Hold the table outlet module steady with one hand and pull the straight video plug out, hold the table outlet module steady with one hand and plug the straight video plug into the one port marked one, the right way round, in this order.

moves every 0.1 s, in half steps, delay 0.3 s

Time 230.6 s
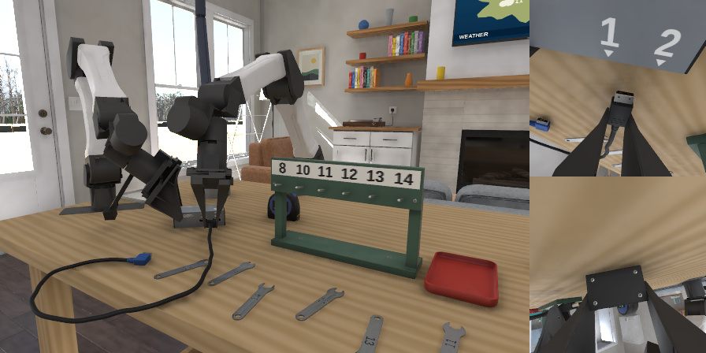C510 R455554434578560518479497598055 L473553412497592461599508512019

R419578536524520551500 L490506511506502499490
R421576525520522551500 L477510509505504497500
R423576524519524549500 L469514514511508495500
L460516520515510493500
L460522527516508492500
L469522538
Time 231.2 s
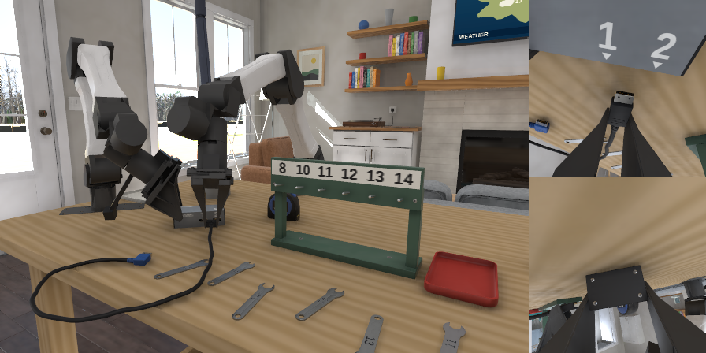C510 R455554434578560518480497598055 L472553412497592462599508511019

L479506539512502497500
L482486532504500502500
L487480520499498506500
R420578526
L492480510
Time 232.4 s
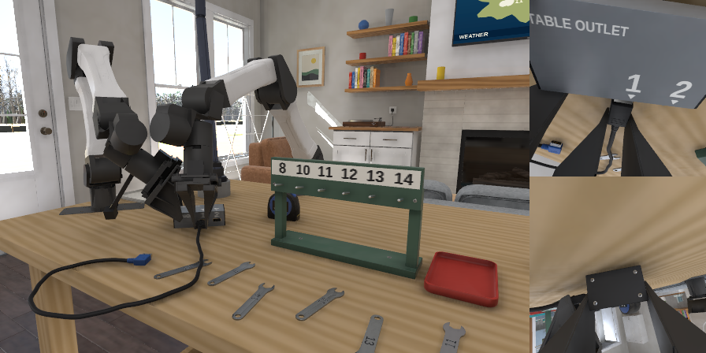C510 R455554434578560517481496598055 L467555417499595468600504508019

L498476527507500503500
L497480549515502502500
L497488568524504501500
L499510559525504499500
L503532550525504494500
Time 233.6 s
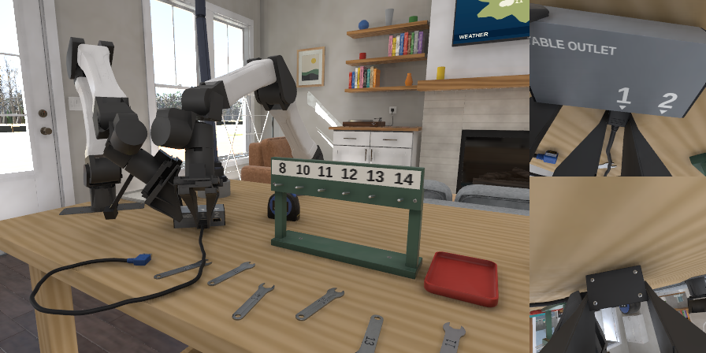C510 R455554434578560517482495598055 L468557421500596474600502507019

L451486523507502519500
L443480521506504522500
L440480521505504523500
hold
R420580523 L449484527507504519500
R422578511512522549500 L476492548517506508500
R425576497504524549500 L499500571527506498500
R426574494 L505500577529506494500
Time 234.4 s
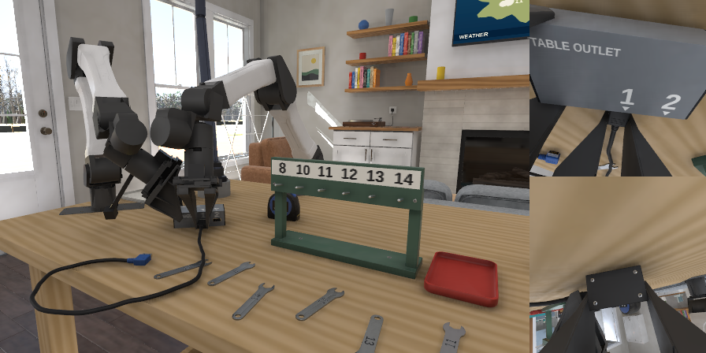C510 R455554433578560517482496598055 L467556421499597474600503507019

L505502577
R426574494504524549500
hold
R425576492503526550500 L502504576530506495505
R416580479498530553500 L508518594539502490500
R407584463490534560500 L517534614547498485500
R400586444484540562500 L523544632556492480500
R395586426476544564500 L530552655565490476500
R395582405467548565500 L537550701585492471500
R394578385458554566500 L540542741602498467500
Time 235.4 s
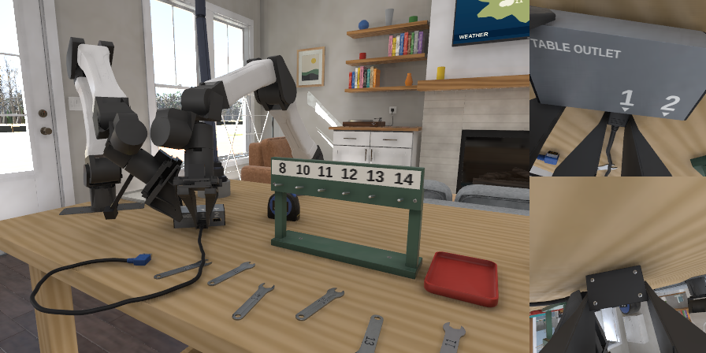C510 R455554433578560517482496598055 L467557422499597475600503509019

R392574367451558565500 L526508752603504476500
R391570354447560566500 L511474750599508486500
R391570351445560567500 L499452738593512494500
L491436729586514499500
L491440729
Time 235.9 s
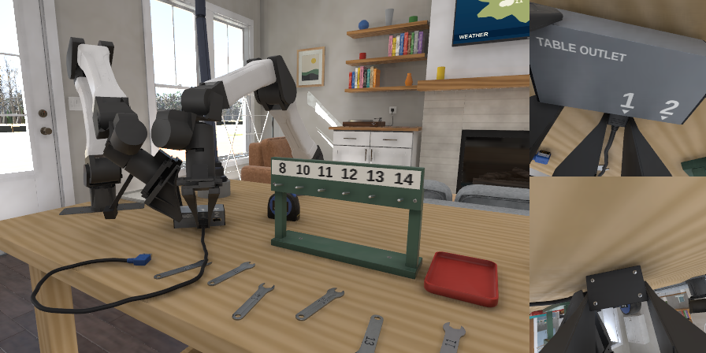C510 R455554433578561515483496599055 L467557423501597477599502515019

R393570361448558565500 L494450722583514498500
R399576400463548563500 L501476666563512496500
R405584448483536560500 L508500603541508494500
R412584484499528555500 L508500547518504496500
R419580513510520550500 L507494503501500497500
R420580519512520549500 L506492494497500499500
L504492495
hold
R420580514510520550500
hold
L502492503500502500500
hold
hold
R416582535518516552500 L504484472488498503500
R413584554525512553500 L505476443477494505500
R411586565531510554500 L505472424470492505500
R408586571534510554500 L505466410464490506500
R408586571 L504466408461490505500
R411584565532510551500 L503466414464490506500
R431568540521512541500 L500474443477494505500
R455548514511512529500 L496484474489498505500
R476526496502510515500 L494486487495500503500
R494506483496508505500 L494488494497500502500
R497504483495508503500 L495488496
R497504483 L495488496497500502500
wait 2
R498504485496506505500 L497488492497500502511
R499502487497506502500 L497484492497500502514
L501462490496500505500
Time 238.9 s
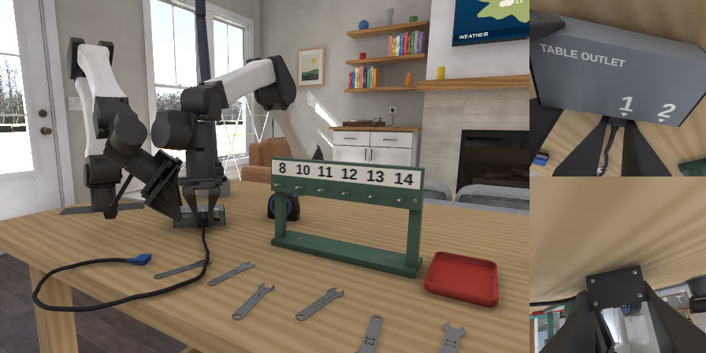C510 R456553434578560517482495598055 L468556422502597476598502518019

R499502487497506502513 L505434490493502507503
L517410494
R500502488497504502508 L533390501493502507505
R502500492499502506500 L564378517496502505500
R504498495500500512500 L592376530499502503504
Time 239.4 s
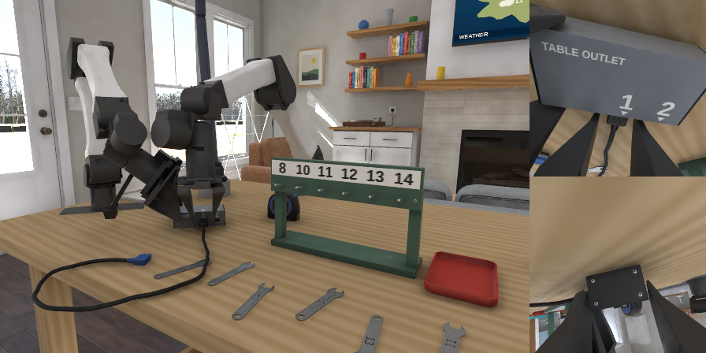C510 R455553433578560517483495598068 L469555422502597476598502518036

R505498497498500520500 L612382544503502501500
R506498494497498530500 L626396556508502497504
R505500497494498539500 L619414556
R501506497493498549500 L603424552
R494510499492500556500 L577440544
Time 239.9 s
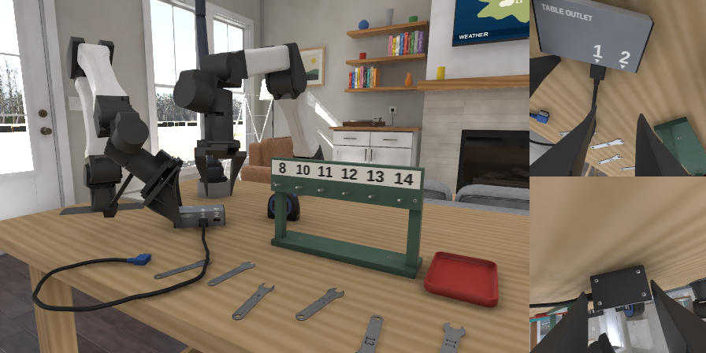C510 R456553433575564517482496598069 L481536424500596473598506519049

R490512499490502560497 L555454539508508497500
R485512498492502559500 L534472533
R483512496491504555500 L521484527
R481510495493504546500
R481508495494504536500
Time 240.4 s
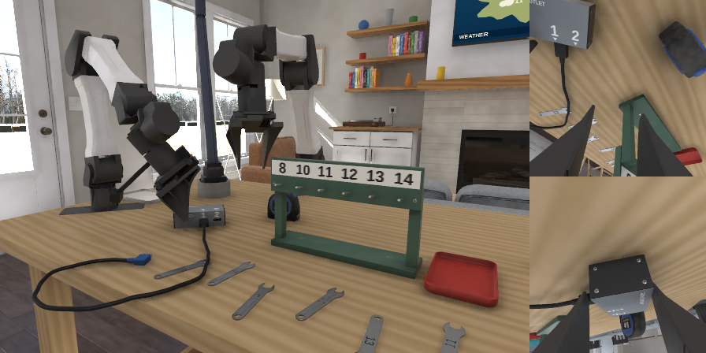C510 R459553433557580516478496598066 L495526428501597475598504519049

R483504496
hold
hold
R496500498498502508460
R499498498499502506460
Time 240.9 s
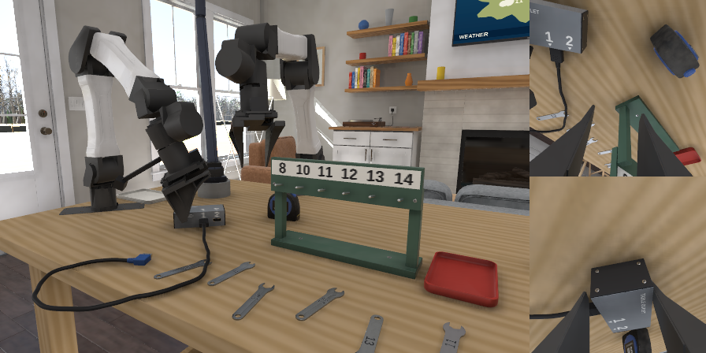C510 R458554433542590513480495598066 L495526430502597476598503518049

R502498496498502504460
R502498496498502504490
R503498498498502504490
R503498498498502504490
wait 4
R502496499497506499500
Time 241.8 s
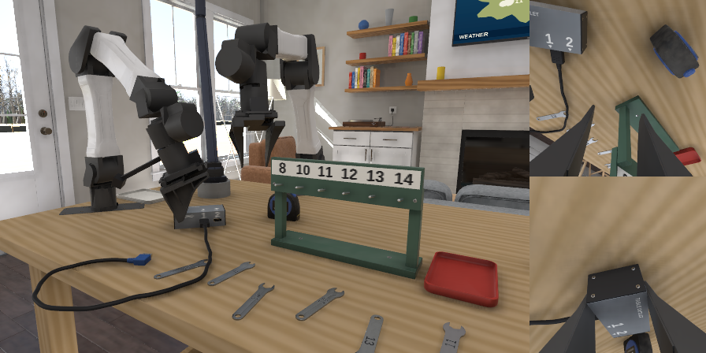C510 R457554433540591513481495598055 L495526430502597476598503518049

R501496502495512496500
R497496511494520494500
R494496520492532495500
R488496533494542494500
R484498543498552497500
R482498547500560496500
R478500549502564496500
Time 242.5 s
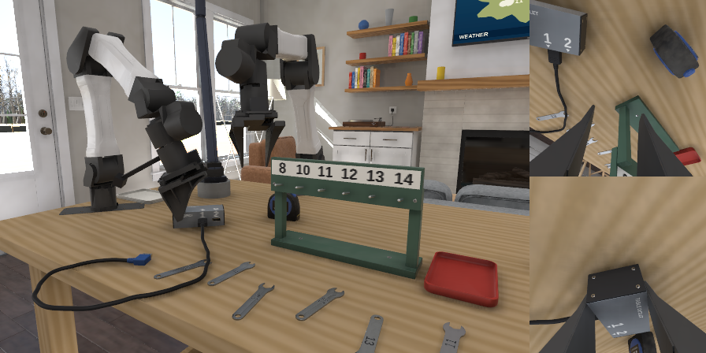C510 R456554435542591507489497599055 L495526430502597476598503518049

R472502553502568499500
R465506557504570502500
R462506556502570503500
R462508552502570503500
R463508546502568503500
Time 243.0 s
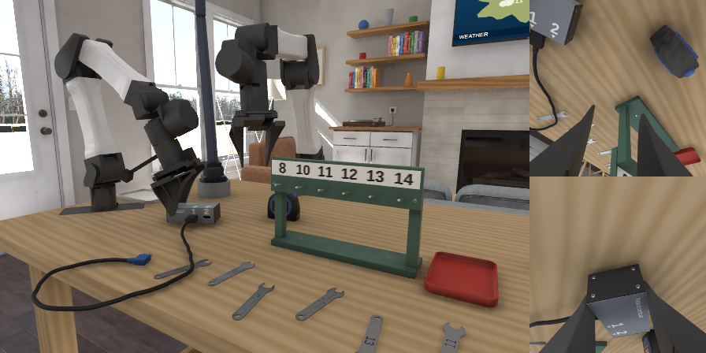C510 R451554445542590495518497598055 L495526430502597476598503518049

R463508539502564503500
R467508530503554505500
R472506520500544504500
R484506508500532500500
R496504500498522497517
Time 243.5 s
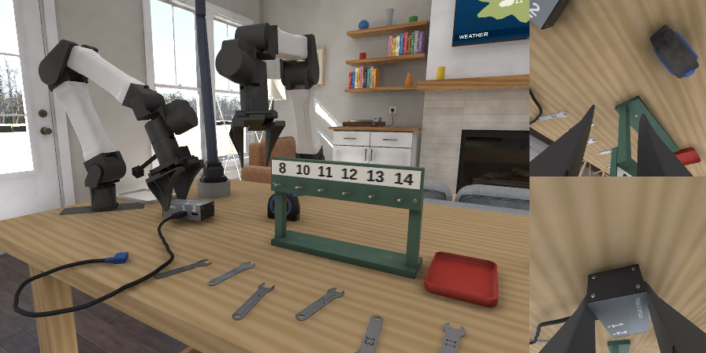C510 R448554454540590483547496588055 L495526430502597476598503518049

R499504498
hold
hold
R500500500
R498486501
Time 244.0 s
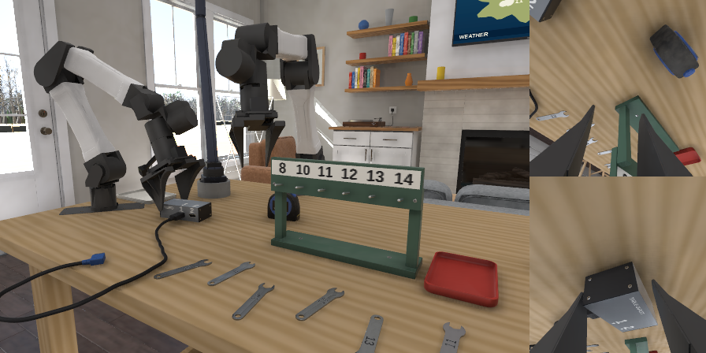C510 R447554454538590479558495582072 L495526430502597476598503518049

R497468502499502498503
R493446504
R489422505
R488396503501500497500
R483386499502498499500
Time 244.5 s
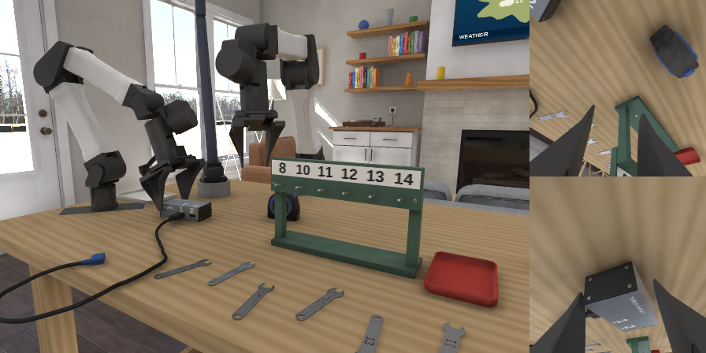C510 R446553455537590478558495581075 L495526430502597476598503518049

R477390498503496505500
R472404496505496511500
R470428497
R469452500
R473476502
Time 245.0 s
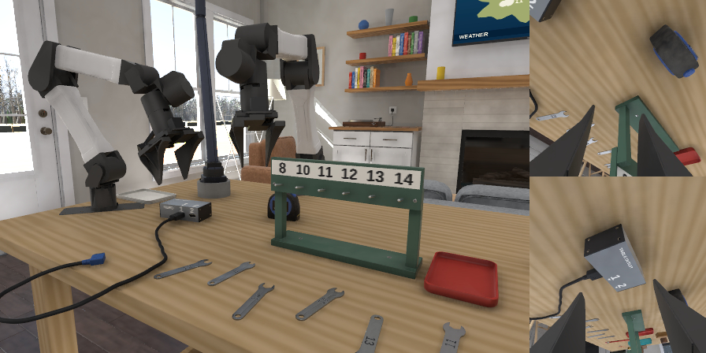C510 R447534453542588478558493581075 L495526430502597476598503518049

hold
hold
hold
R497492502
hold
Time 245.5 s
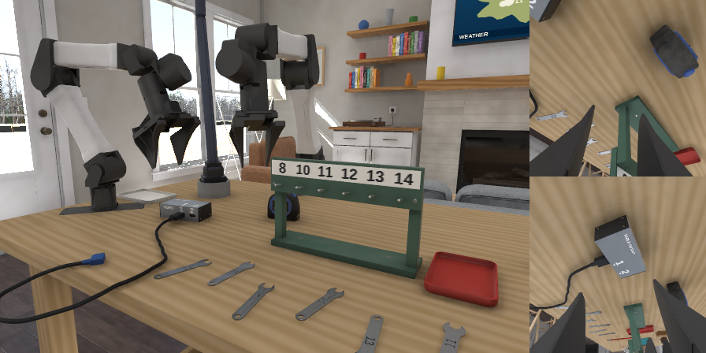C510 R444529453538590479558495582075 L495526430502597476598503518049

hold
hold
hold
hold
hold
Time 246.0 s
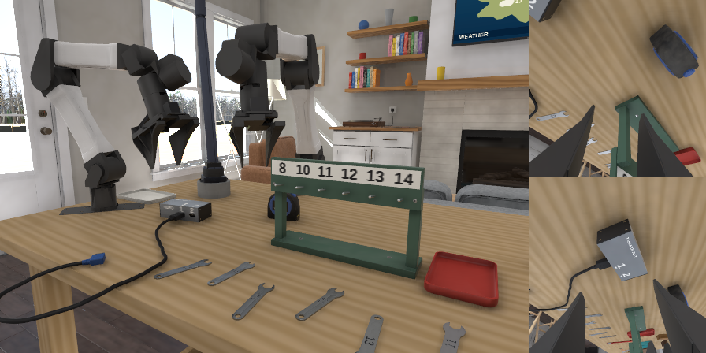C510 R443529453537591479558495582075 L495526430502597476598503518049

hold
hold
hold
hold
hold
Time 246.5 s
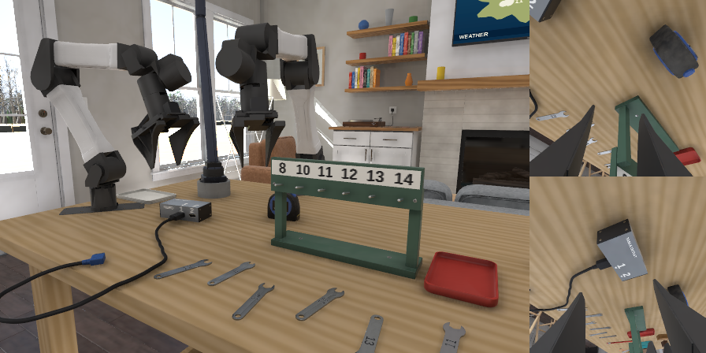C510 R443529453537591479558495582075 L495526430502597476598503518049

done
